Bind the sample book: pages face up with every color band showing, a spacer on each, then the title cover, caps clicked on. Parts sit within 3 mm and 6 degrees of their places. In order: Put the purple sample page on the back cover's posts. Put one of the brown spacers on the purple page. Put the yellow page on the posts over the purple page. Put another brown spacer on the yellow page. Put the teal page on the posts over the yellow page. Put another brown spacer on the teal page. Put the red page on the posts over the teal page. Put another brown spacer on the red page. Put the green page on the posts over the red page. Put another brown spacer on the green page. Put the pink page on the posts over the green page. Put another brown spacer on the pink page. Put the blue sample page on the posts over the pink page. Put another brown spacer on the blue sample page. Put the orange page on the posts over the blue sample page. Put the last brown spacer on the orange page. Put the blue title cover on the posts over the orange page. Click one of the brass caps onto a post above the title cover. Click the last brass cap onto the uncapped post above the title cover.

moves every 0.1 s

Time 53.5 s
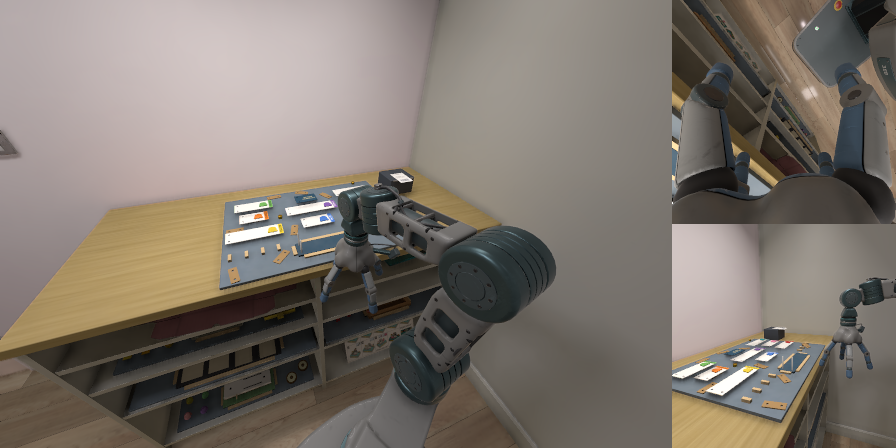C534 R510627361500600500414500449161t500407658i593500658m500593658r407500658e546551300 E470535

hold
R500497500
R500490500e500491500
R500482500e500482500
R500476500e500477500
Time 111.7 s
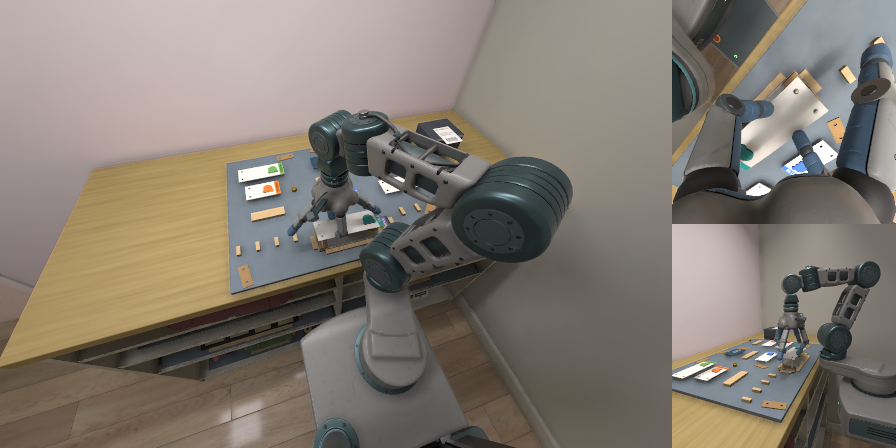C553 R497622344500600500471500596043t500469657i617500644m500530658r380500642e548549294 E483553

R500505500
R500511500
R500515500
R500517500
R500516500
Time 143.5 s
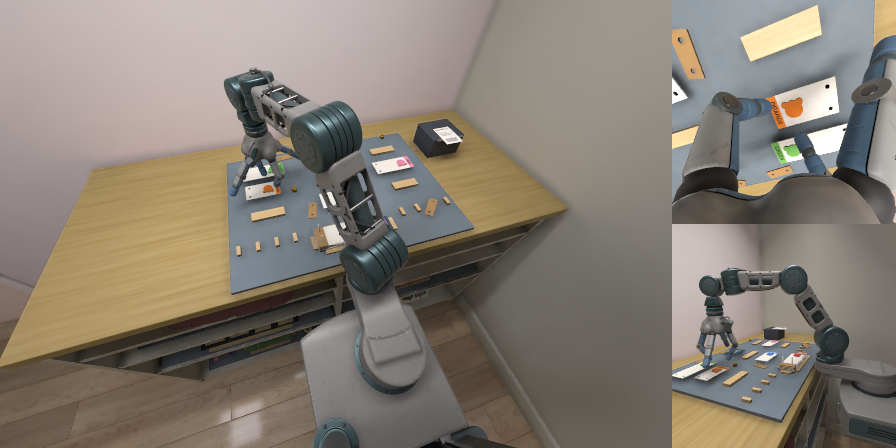C553 R442625395499600500436499577051t500465657i624500638m500535657r376500638e491557341 E483553

R469506537501525501500
R475505530501521501500e471538525
R479505525502518501500e474538520
R484506518502513501500e478532515
R488506512501509501500e482527511
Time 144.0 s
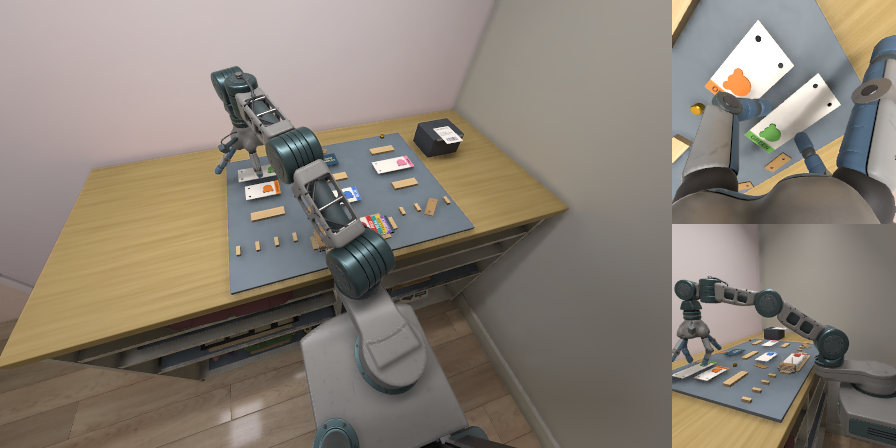C553 R430628410499600502467498594051t500465657i624500638m500535657r376500638e475575353 E483553

R494504507500505500500e489518505
Re496507502
R499500501501500500500
hold
hold
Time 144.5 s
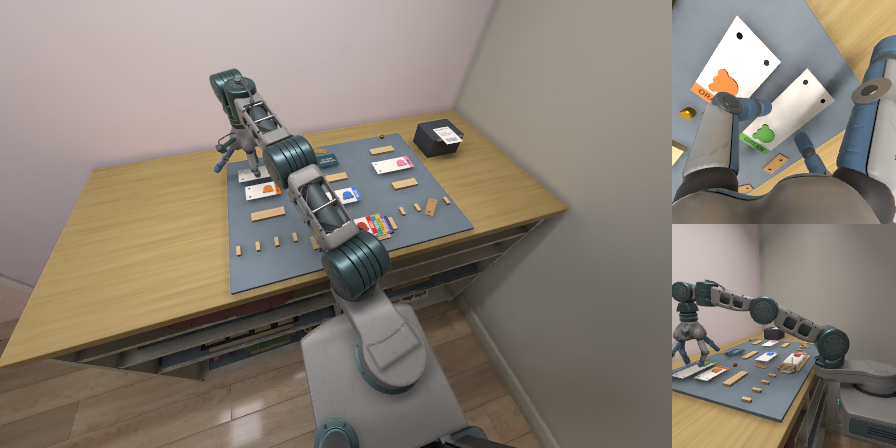C553 R428629412499600502472498596051t500465657i624500638m500535657r376500638e472580355 E483553

R500499500
hold
hold
hold
R499504501
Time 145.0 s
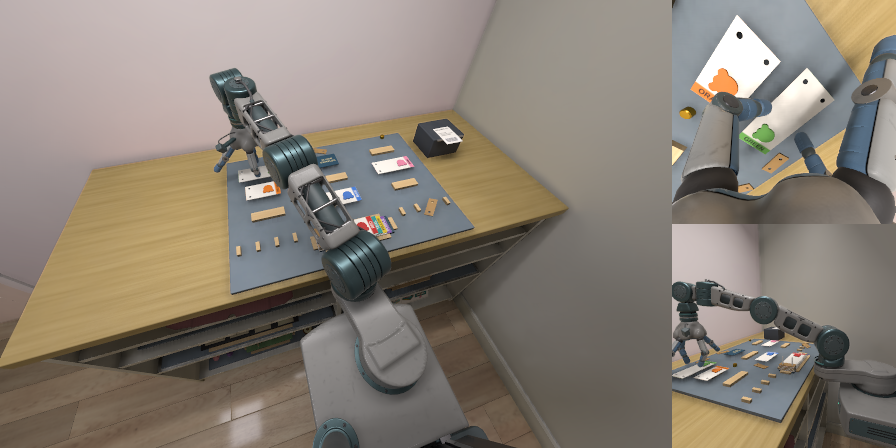C553 R428629412499600502471497596051t500465657i624500638m500535657r376500638e473580355 E483553

R499508502
R498510503
R499510503
R499506501
hold
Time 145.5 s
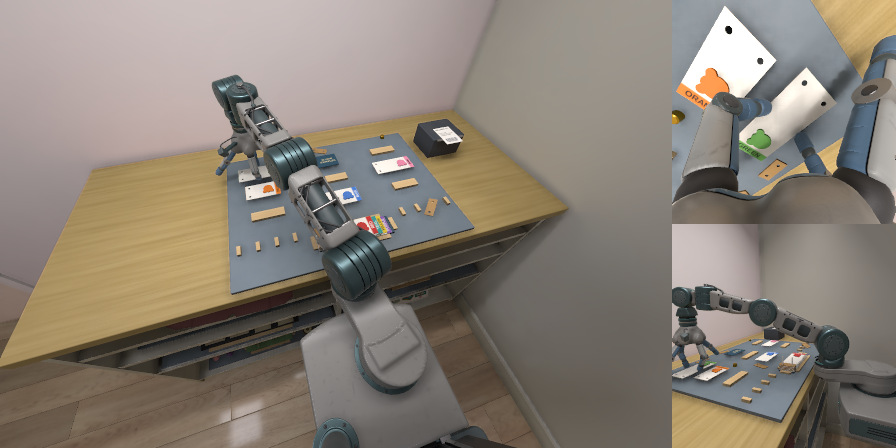C553 R428633413499600502471497596051t500465657i624500638m500535657r376500638e472582356 E483553

R500500500
Rt500504500m500495500
hold
Rt500504500m500495500
Rt500504500m500495500
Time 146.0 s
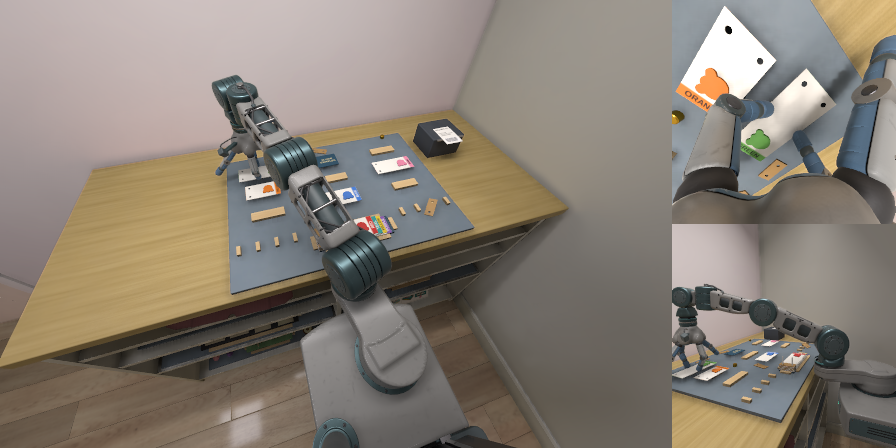C553 R428633413499600502471497596043t500469657i624500638m500531658r376500638e472582356 E483553

Rt500504500m500498500
Rt500502499i499500501m500496498r502500502
Ri497500502r503500503
Ri496500503r504500504
Ri496500503r506500505
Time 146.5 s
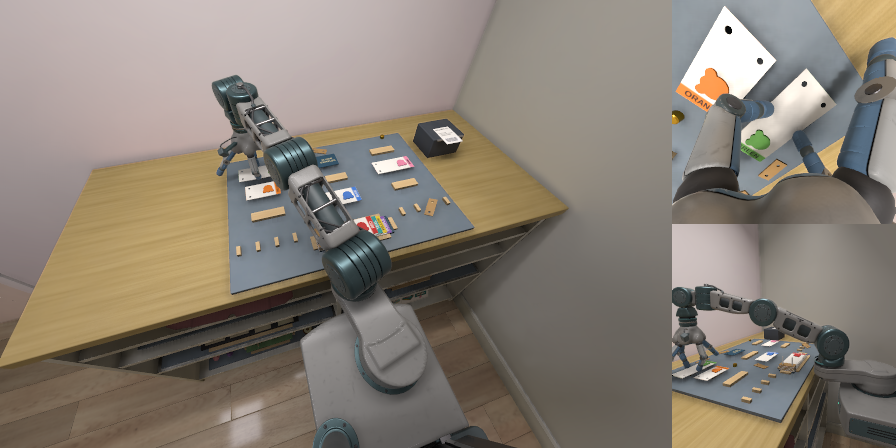C553 R428633413499600502471497596043t500469657i621500640m500531657r378500640e472582356 E483553

Ri495500504m500496499r506500505
Rr503500503
Rr503500502
R501497499i497500503
R502492498r501500500
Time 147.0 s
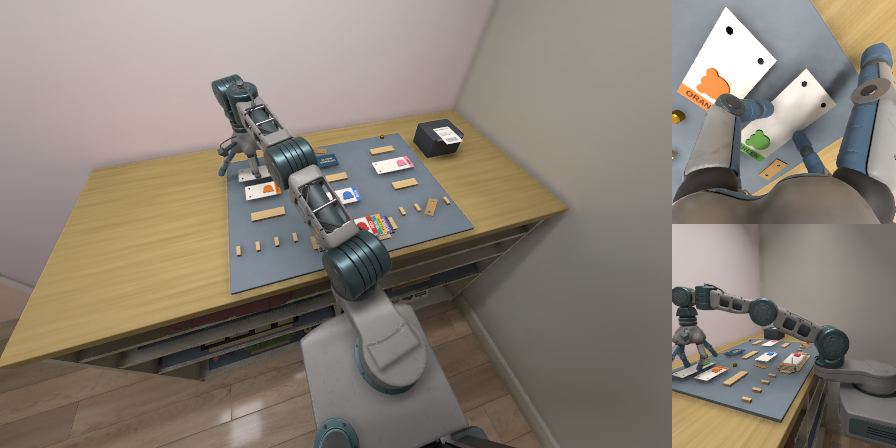C553 R428633413499600502471497596043t500469657i616500645m500531657r385500645e473582356 E483553

R502488497r501500501
R502487497i501500499
R503486496i503500497
R504486496
R504486496
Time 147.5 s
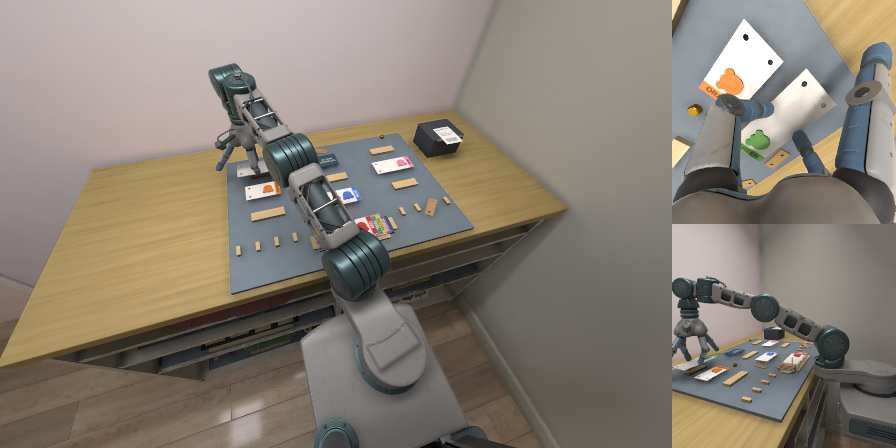C553 R429625411499600503471497596043t500469657i618500644m500531657r385500646e473578354 E483553

R504488496
R504489497r499500499
R505490497
R506491497
R507493494r501500500
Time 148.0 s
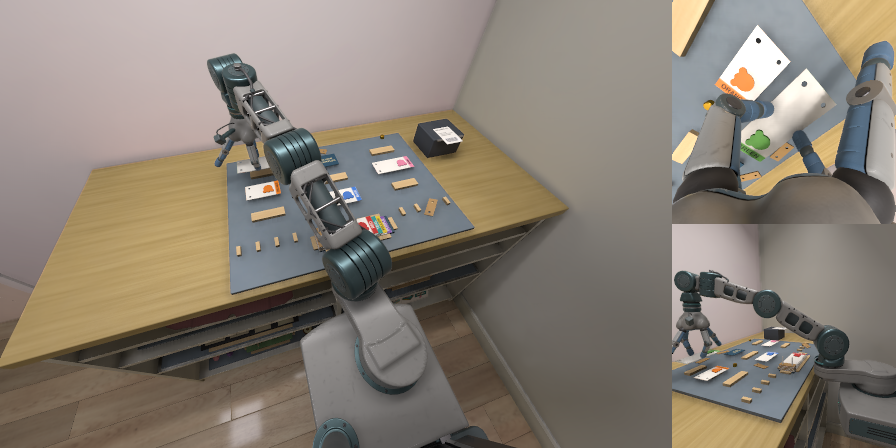C553 R431620410499600503471497596043t500469657i618500643m500531657r384500645e475575353 E483553

R510494491499500500500
R512495489
R513496488
R514497486
R517498484
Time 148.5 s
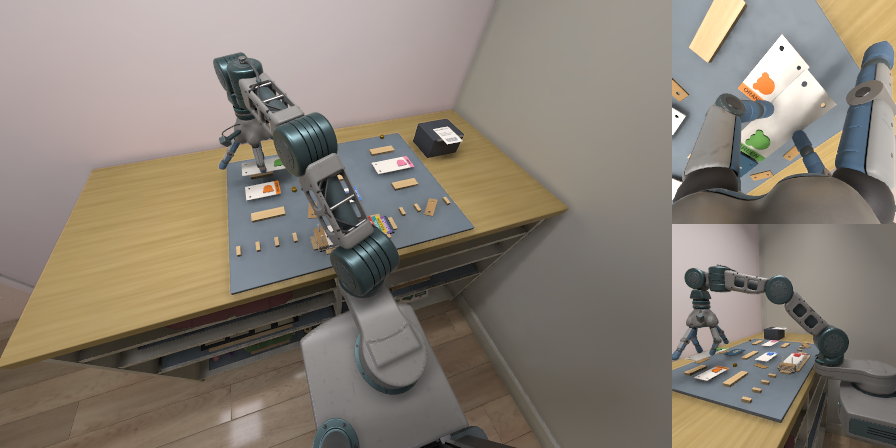C553 R438618403499600502472498596043t500469657i618500643m500531657r386500646e483563347 E483553

R520499481
R524500478
R528500474
R532499470
R537499466
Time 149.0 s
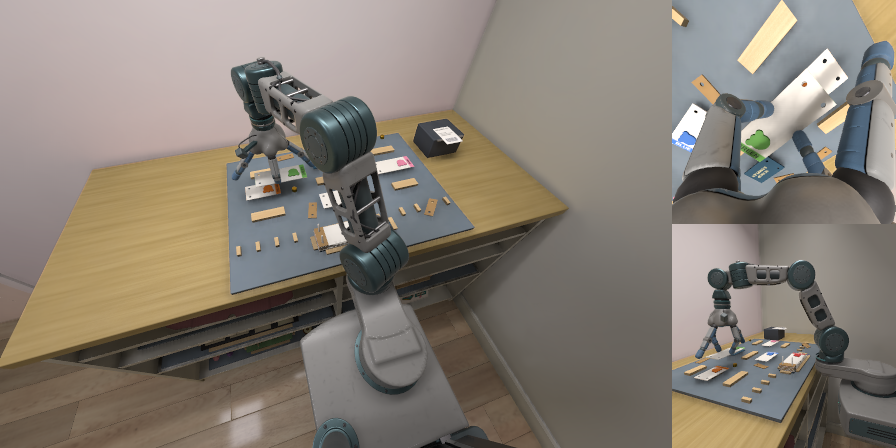C553 R453618390498600502471497596043t500469657i618500643m500531657r386500646e498551335 E483553

R542500461499499499500
R546500457
R547499455498500499500
R548499455
R548500456
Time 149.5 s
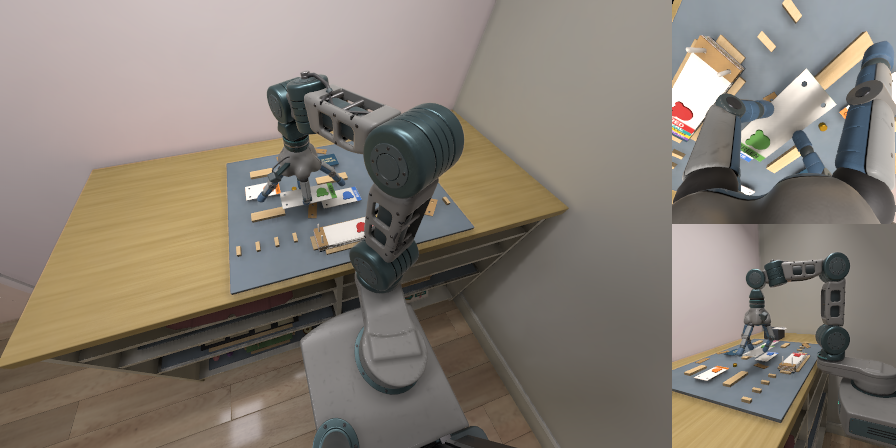C553 R477618367499600502471498596043t500469657i618500643m500531657r386500646e522543314 E483553

R548500455
R546500457498500499500
R542501461
R534503469
R523505478
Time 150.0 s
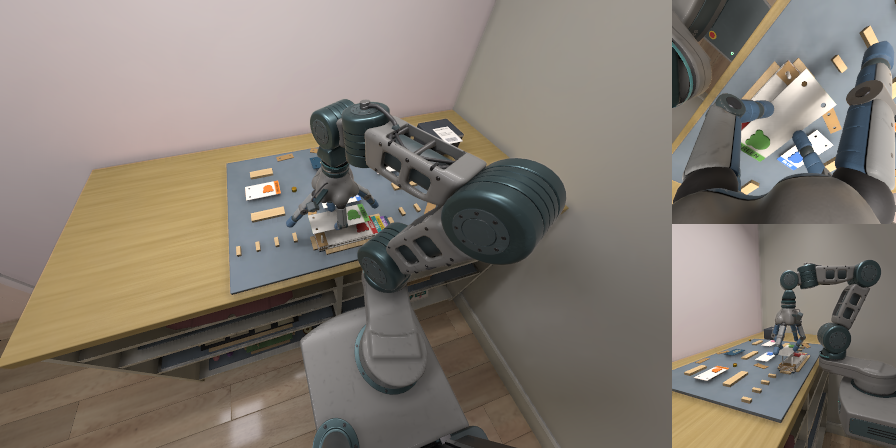C553 R498619348499600501471498596043t500469657i618500643m500531657r386500646e545549294 E483553

R512505488
hold
R501500499499499499500
hold
hold
hold
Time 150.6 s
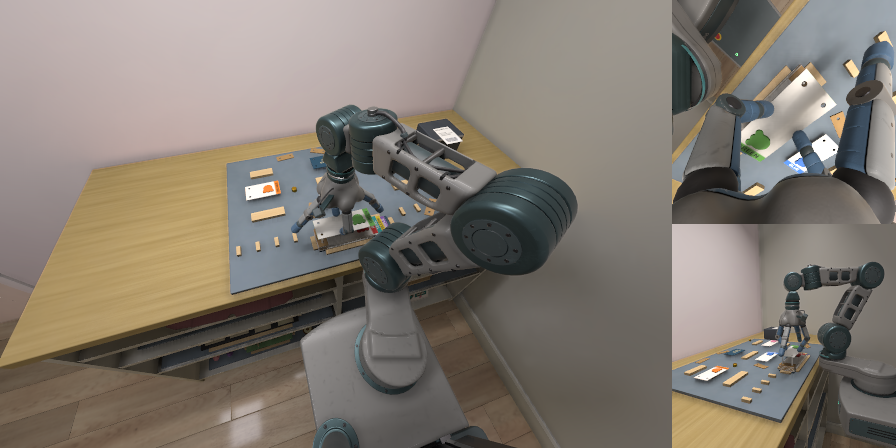C553 R500620345500600500470500595043t500469657i618500643m500531657r386500646e548550291 E483553

R500502500
R500504500
R500504500
R500504500
hold
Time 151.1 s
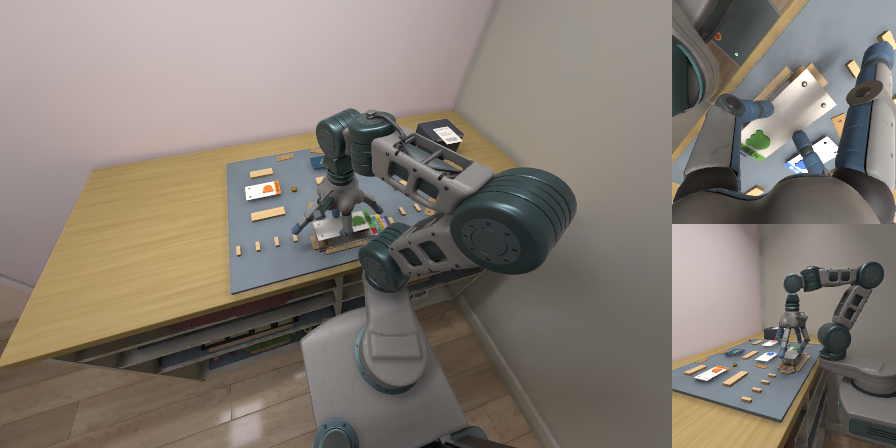C553 R500622345500600500470500595043t500469657i618500643m500531657r386500646e548550291 E483553

hold
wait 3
R500504500
R500508500
R500512500
R500514500
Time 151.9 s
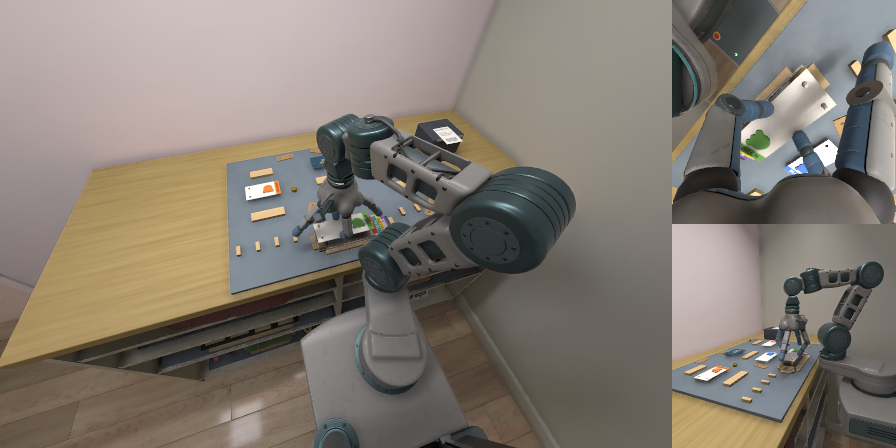C553 R500625345500600500470500595043t500469657i618500643m500531657r386500646e547550291 E483553

R500512500
R500509500
R500505500t500501500i502500499m500498499r497500499
Rt500498500i504500496m500502500r495500496
Rt500496500i505500495m500504500r492500494
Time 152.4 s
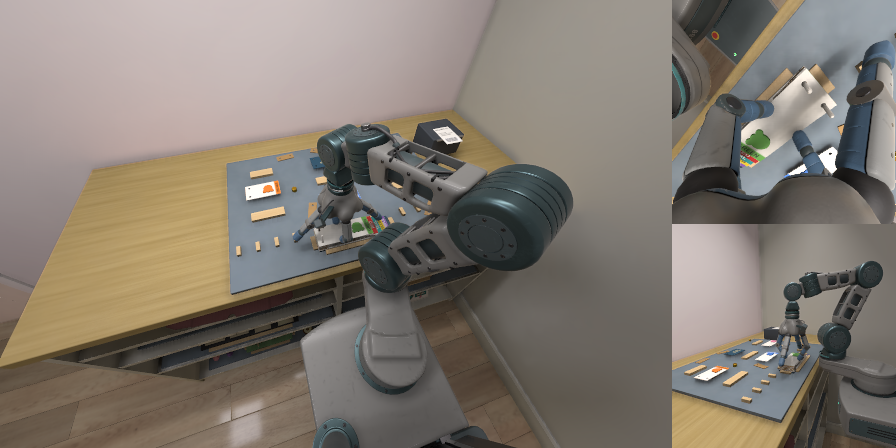C553 R500629345500600500470500595044t500468657i620500642m500531657r383500644e547549292 E483553

Rr493500494
hold
hold
hold
R499494501t500505500m500494500
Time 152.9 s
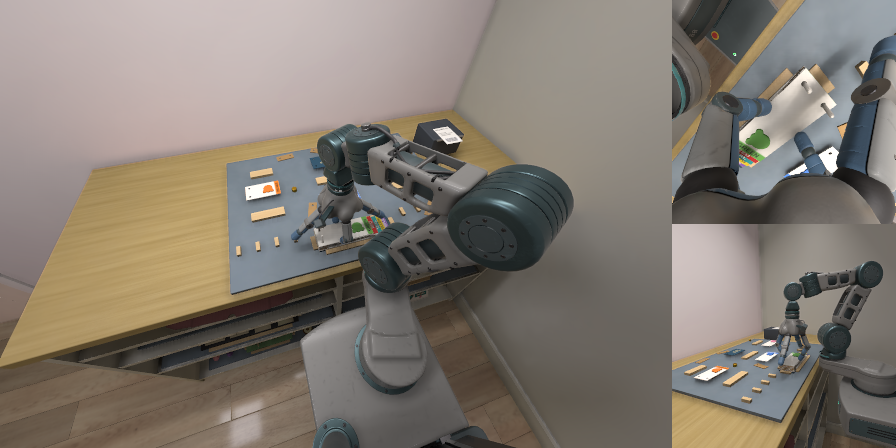C553 R500629345500600500470500595051t500465657i624500639m500535657r376500639e547550292 E483553

R497489504500499500500t500511500m500488500
R490491513500493500500t500511500m500488500
R482496522500485500500t500512500m500488500
R478501527500474500500t500502499m500496498
R478503527500465500500t500502499i498500502m500496498r502500502
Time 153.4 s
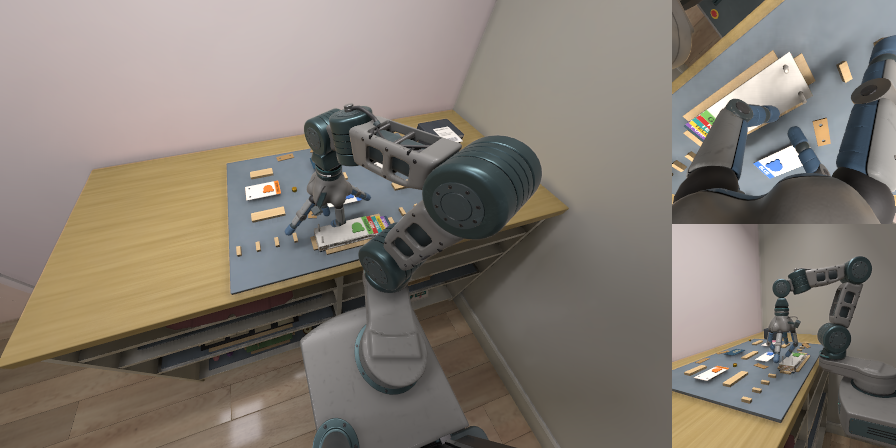C553 R494626353500600500450500587023t500479657i624500639m500521657r376500639e540546300 E483553

R478505526500461500500t500501500i500500499m500498499r500500499
R478506526500460500500t500503500i499500501m500497500r501500501
R478507526501460500500i498500502r502500502
R479507525501462500500i497500503m500498500r503500503
R483508521501473501500i501500499m500501500r499500499
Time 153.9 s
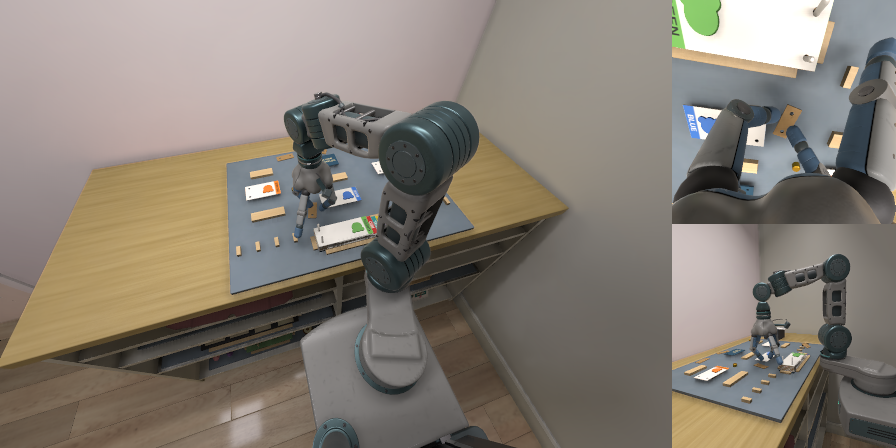C553 R481629368501600499404501527019t500480657i621500641m500518656r379500641e527543316 E483553

R488509515501484501500t500501500i500500499m500499500r500500499
R495505507t500499500i503500497m500500501r497500497
R498501502t500501500i499500501m500498500r501500501
R500500500500500500500i496500503r504500503
Rt500501501i501500499m500501501r499500499
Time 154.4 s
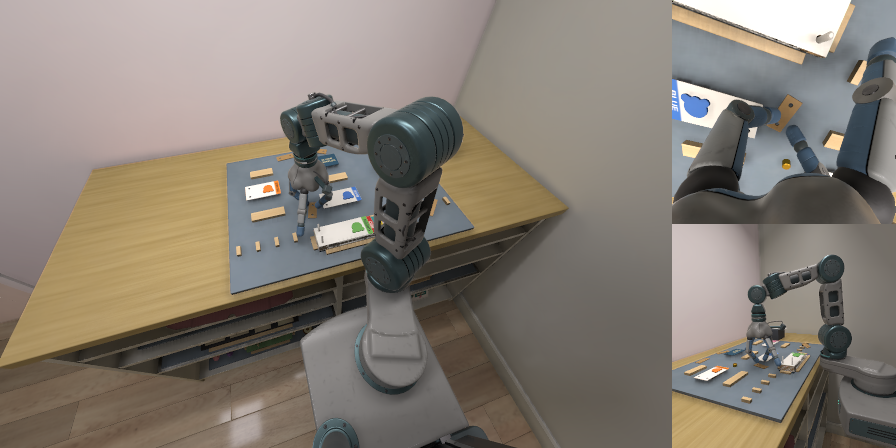C553 R479631371500600500402500518017t500481657i620500641m500517657r380500641e524544320 E483553

Rt500501500i500500499m500498499r500500499
Rt500500501i504500497m500502501r496500497
hold
hold
R500504500
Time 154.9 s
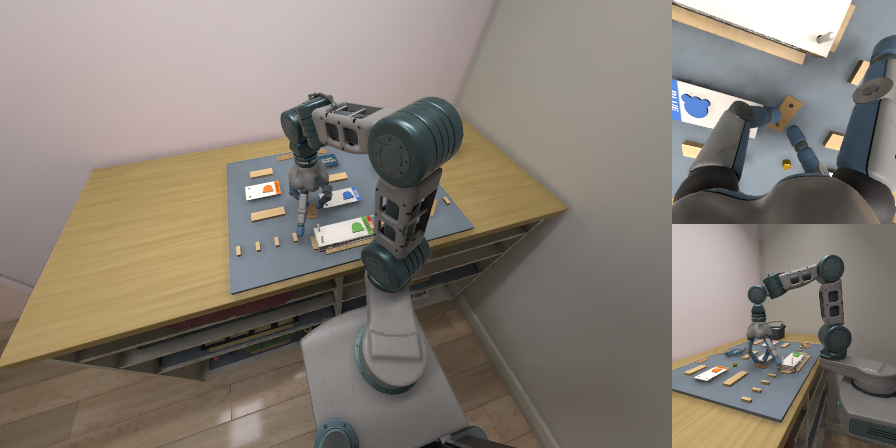C553 R479632371500600500402500518018t500481658i624500638m500518657r376500638e524544320 E483553

R500509500
R500511500
R500509500
R500505500
hold
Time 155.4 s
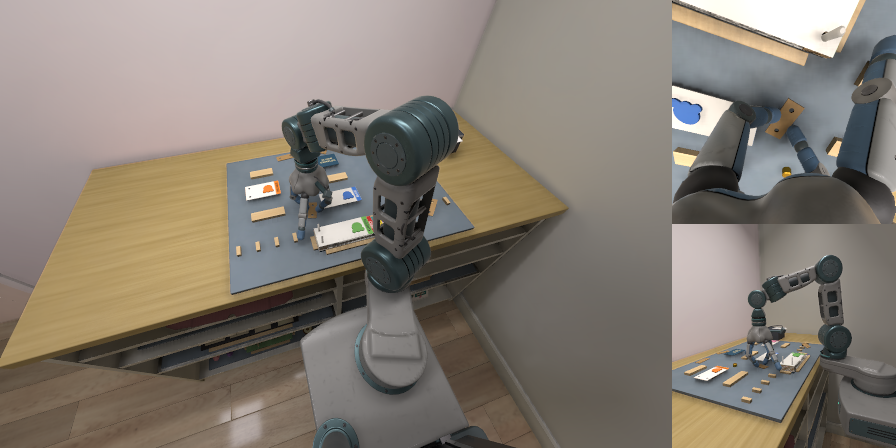C553 R479636371500600500402500518019t500481658i624500638m500519658r376500638e523544321 E483553

hold
Rt500506500m500495500
hold
Rt500506500m500495500
Rt500506500m500495500
Rt500502499m500497499
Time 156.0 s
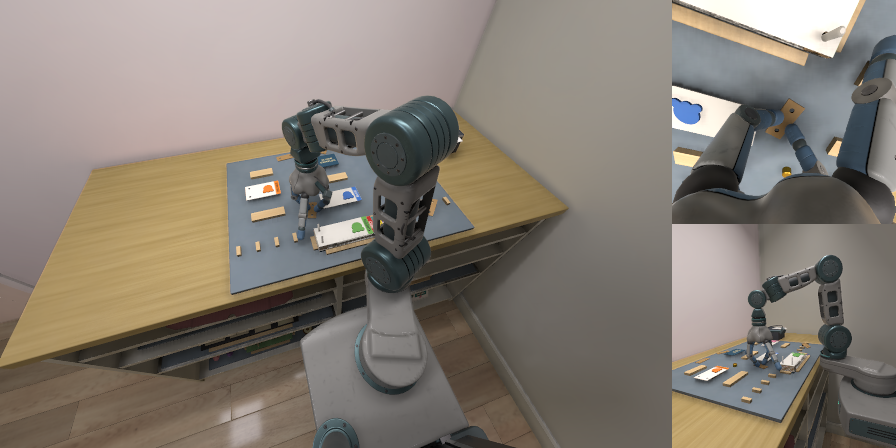C553 R479636371500600500402500518010t500487659i624500638m500515658r376500638e523544321 E483553

Rt500504497i498500502m500494497r502500502
R500501500i496500504r504500504
Ri495500504r505500504
Ri495500504r505500504
hold
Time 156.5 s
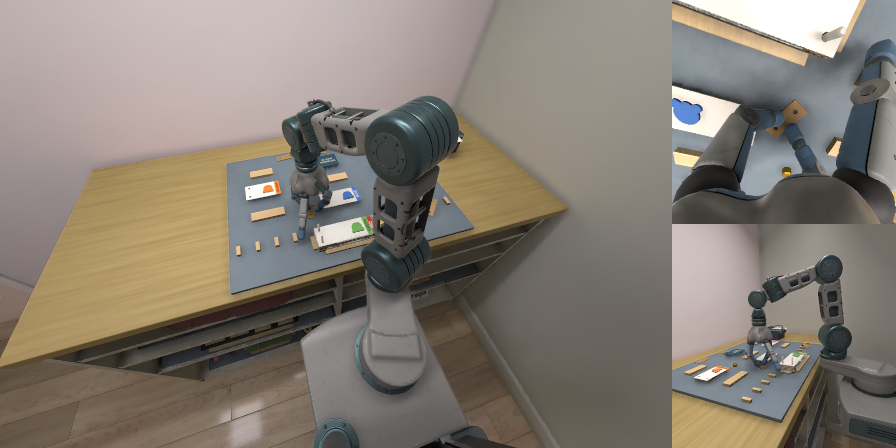C553 R479636371500600500402500518007t500488657i619500643m500514658r381500643e523544321 E483553

Ri494500504r506500505
Ri494500505r506500505
hold
Rr500500499
R500496500i501500499r496500497
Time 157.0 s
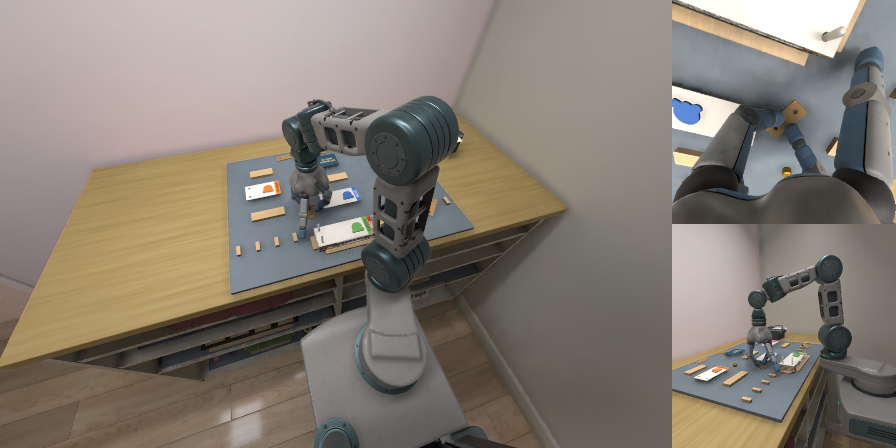C553 R479636371500600500402500518007t500488657i613500648m500514658r386500647e523544321 E483553

R500488500i504500497
R501476496500497500500
R503464490500490500500
R506463477500484500500
R511471461500480500500
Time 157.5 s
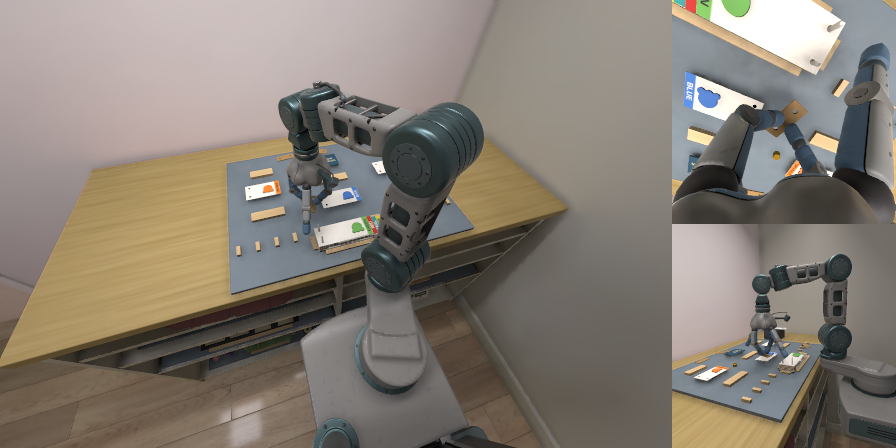C553 R481621364500600500400500502007t500488657i616500645m500514658r383500644e529543314 E483553

R514483450500479500500
R515494447500479500500
R512502455499483499500
R509506469499488499500
R505506483499493499500
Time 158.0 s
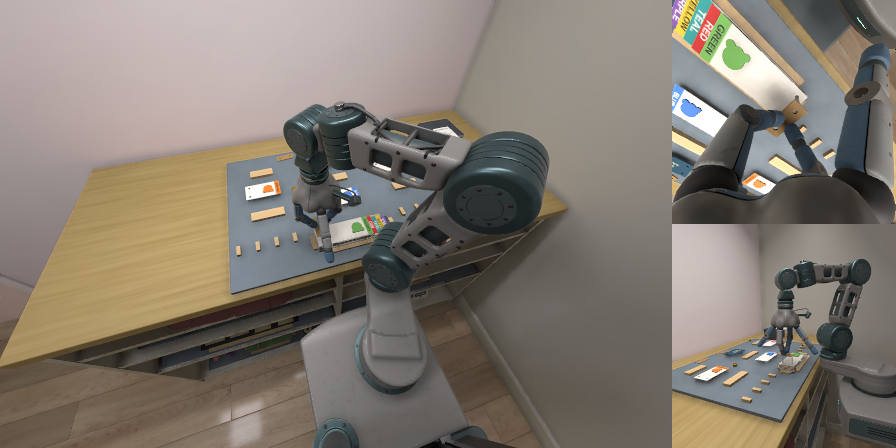C553 R487619343500600501404500473007t500488657i616500645m500514658r383500644e546546302 E483553

R502503493
R500501498499499500500
R499500500
hold
hold
hold
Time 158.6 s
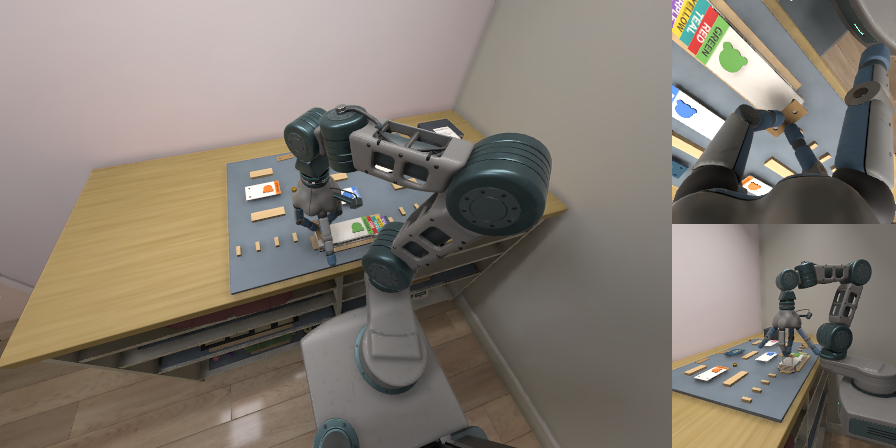C553 R487620342500600500404500471007t500488657i616500645m500514658r383500644e547546302 E483553

R500501500
R500504500
R500505500
R501505500
R501506500
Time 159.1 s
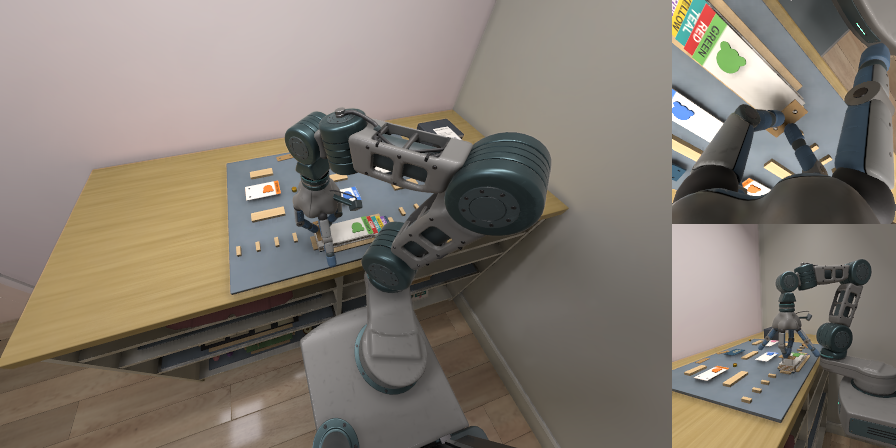C553 R487622342500600500404500471007t500488657i616500645m500514658r383500644e546546302 E483553

R500506500
R499505500
R500505500
R501506500
R500506500
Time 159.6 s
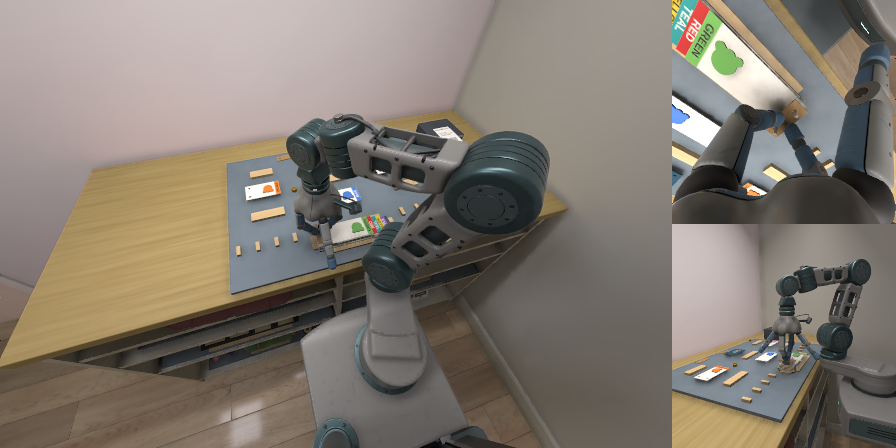C553 R487625342500600500404500471007t500488657i616500645m500514658r383500644e546546302 E483553

R500505500
R500505500
R500506500
R500506500
R500504500t500502499i501500499m500496498
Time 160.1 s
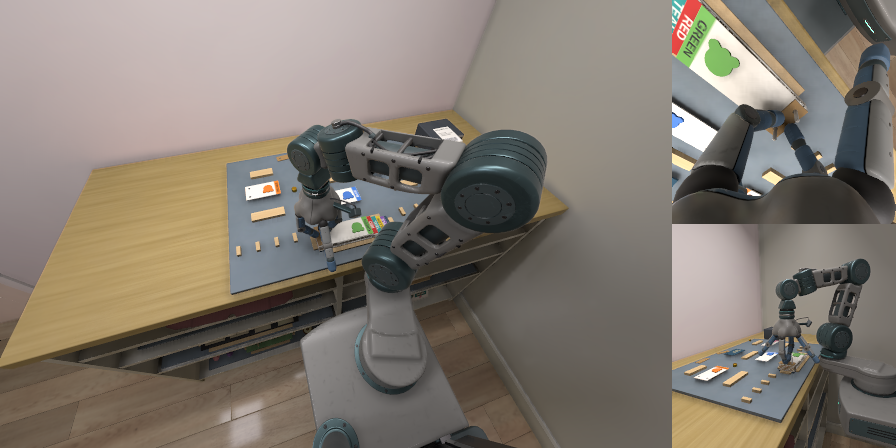C553 R487628342500600500404500471007t500488657i616500645m500514658r383500644e545546303 E483553

Rt500500499i504500497m500499499r497500497
Rt500497500i506500495m500501499r495500495
Rt500496501m500503500
Ri505500495r495500495
Ri503500497
